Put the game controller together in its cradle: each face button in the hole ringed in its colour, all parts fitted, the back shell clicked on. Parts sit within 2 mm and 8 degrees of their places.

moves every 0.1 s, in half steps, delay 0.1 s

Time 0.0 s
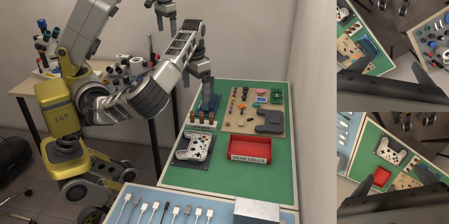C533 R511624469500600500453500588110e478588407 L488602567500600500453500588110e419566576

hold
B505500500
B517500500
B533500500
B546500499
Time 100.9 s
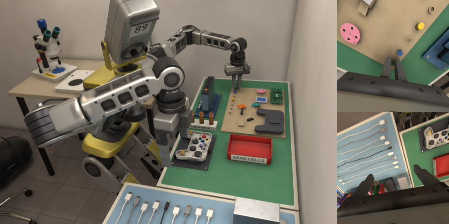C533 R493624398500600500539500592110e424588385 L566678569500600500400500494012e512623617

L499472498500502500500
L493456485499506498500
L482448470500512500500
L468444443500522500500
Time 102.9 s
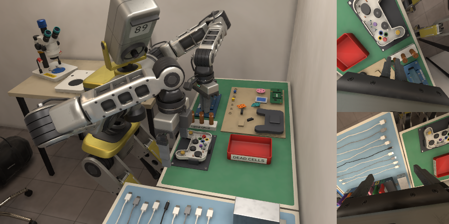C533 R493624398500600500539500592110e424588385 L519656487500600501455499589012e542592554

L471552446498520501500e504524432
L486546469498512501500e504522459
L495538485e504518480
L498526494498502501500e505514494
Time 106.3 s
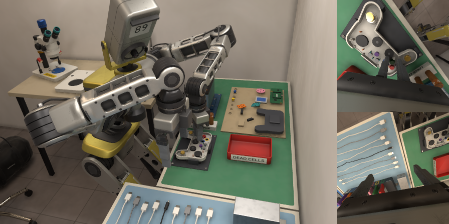C533 R493624398500600500539500592110e424588385 L512675475500600500471500596022e544601536

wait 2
L500498500500500500495
hold
L500500500
L500500500
L500494500
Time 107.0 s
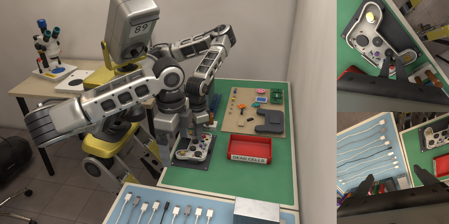C533 R493624398500600500539500592110e424588385 L512675475500600500471500596017e544601536

L500486500
L503470503
L507456510
L520448530500502500500
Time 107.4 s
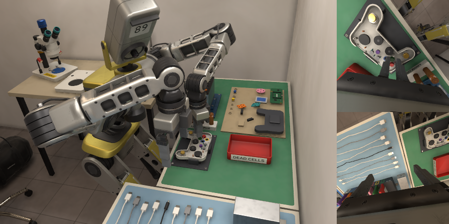C533 R493624398500600500539500592110e424588385 L512669476500600500471500596017e544598539

L533448553500504500507
L551456578500506500500
L563470596500508500500e496502623
L568484605502510499500
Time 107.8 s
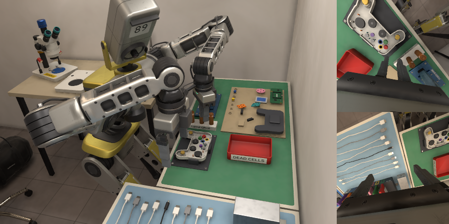C533 R493624398500600500539500592110e424588385 L521660488500600499474501597024e544596553

L568494607502510499500
L570502606502510499500
L570508606502510499500
L570514606502508499500e456542603
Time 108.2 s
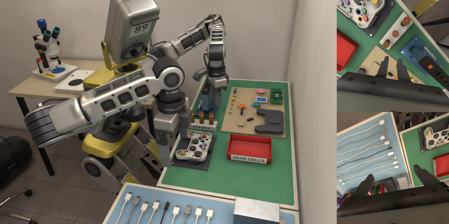C533 R493624398500600500539500592110e424588385 L535659510500600499481501598024e540602580

L570522606502508499500e450540595
L570528604500508500500e447542581
L567532601502508499500e451540565
L556536585502508499500
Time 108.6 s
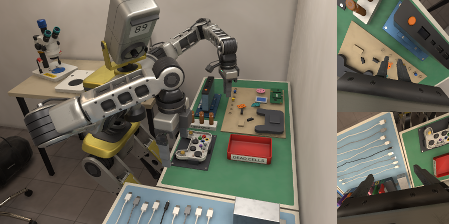C533 R493624398500600500539500592110e424588385 L550664533500600499487501599024e530611600

L543538566502506499500
L529536541502504499500
L517532522
L507522510
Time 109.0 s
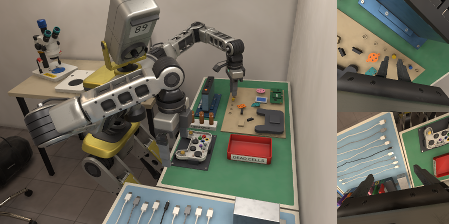C533 R493624398500600500539500592110e424588385 L558671545500600500491500600024e523617608

L501514504
L500506500
hold
hold
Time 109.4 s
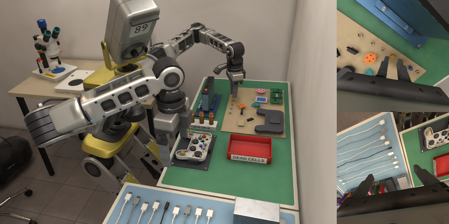C533 R493624398500600500539500592110e424588385 L558674546500600500491500600024e523618609

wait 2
L499506498
L499512498
L499514498
L499514498
L499512498
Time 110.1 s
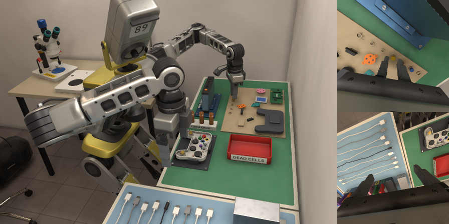C533 R493624398500600500539500592110e424588385 L558676545500600500491500600024e523619608

L500510500
L500506500
L498504501
hold
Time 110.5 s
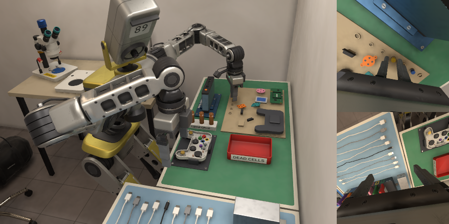C533 R493624398500600500539500592110e424588385 L558678545500600500491500600024e523619608

hold
L500500500500500500489
hold
hold
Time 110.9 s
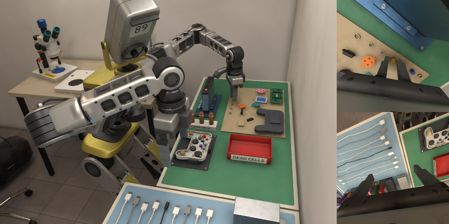C533 R493624398500600500539500592110e424588385 L558678545500600500491500600022e523619608

hold
L500500500500500500495
hold
hold
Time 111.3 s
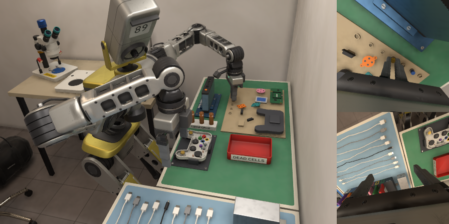C533 R493624398500600500539500592110e424588385 L558678545500600500491500600012e523619608

hold
L500488500
L499474498
L495454489
L489442476
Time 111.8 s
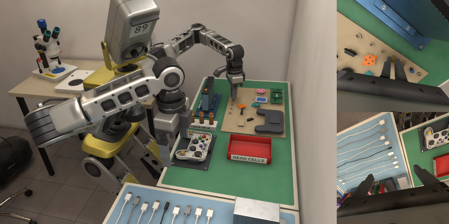C533 R493624398500600500539500592110e424588385 L558676545500600500491500600012e523619608

L474436449500502500500
L460438424500504500500e536454455
L453448408
L449460403500502500500
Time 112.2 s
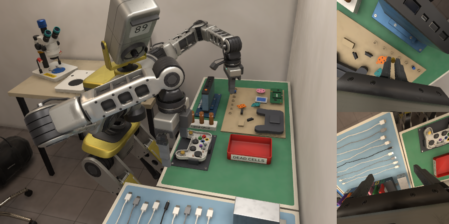C533 R493624398500600500539500592110e424588385 L553663535500600500492500600012e528613603

L448472399498504501500
L445478397
L445486396499504502500e539462402
L445494396e532464394
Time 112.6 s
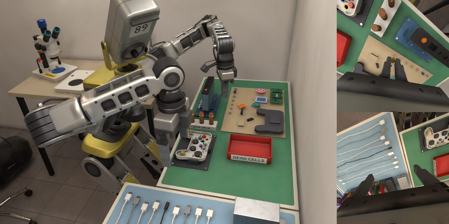C533 R493624398500600500539500592110e424588385 L540656511500600500495500600012e540601580

L447500395500504500500e525468390
L447508397e518478388
L445520397498504501500e511488386
L449532403e506500391
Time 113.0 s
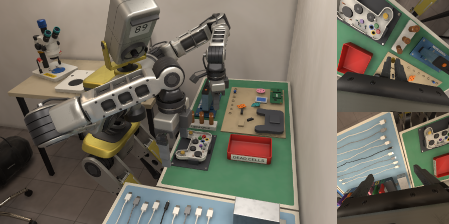C533 R493624398500600500539500592110e424588385 L530656492500600501497499600012e543597562

L460542424e502510411
L473546447498502501500
L487544471
L493536485
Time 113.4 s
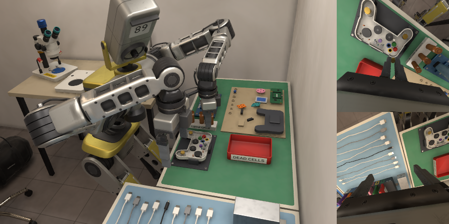C533 R492624398500600500539500592110e424588385 L521664475500600500499500600012e544598543

L499524496
L500514500
hold
L500502500
